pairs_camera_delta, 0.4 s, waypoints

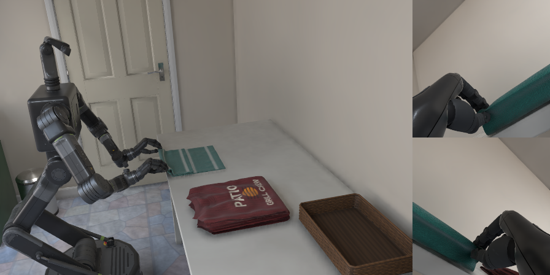R -199 147 1855, 95 16 27, 25 -92 -31, 1, tips 17 35 126, 22 50 126, 5 52 126, -12 47 122, -28 49 109. L -254 58 2084, 95 16 27, -24 92 31, 1, tips 15 -35 125, 21 -51 126, 5 -51 126, -12 -47 121, -28 -49 109. Base. Camera 1667, -7 -92 -38

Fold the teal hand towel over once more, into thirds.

R: position x=+27 y=-31 z=-6 rotation rx=-3.2 ry=-5.5 rz=+13.0 grip=-1 thumb thumb_x=+2 thumb_y=+36 thumb_z=-17 index index_x=-3 index_y=-19 index_z=-9 middle middle_x=+0 middle_y=-11 middle_z=-6 ring ring_x=+0 ring_y=+0 ring_z=+0 | L: position x=+27 y=-31 z=-6 rotation rx=-2.7 ry=-5.5 rz=+13.5 grip=-1 thumb thumb_x=+4 thumb_y=-34 thumb_z=-16 index index_x=-1 index_y=+20 index_z=-9 middle middle_x=+0 middle_y=+11 middle_z=-6 ring ring_x=+0 ring_y=+0 ring_z=+0 little little_x=+0 little_y=+0 little_z=+0
